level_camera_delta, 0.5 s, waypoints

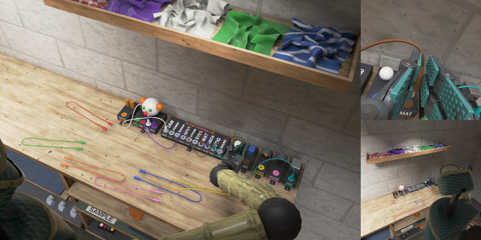R 282 1217 908, 54 26 80, 83 -6 -55, 11. Camera 2249, 0 75 66, 100 0 0

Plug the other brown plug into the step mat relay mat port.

R542573526529484492489
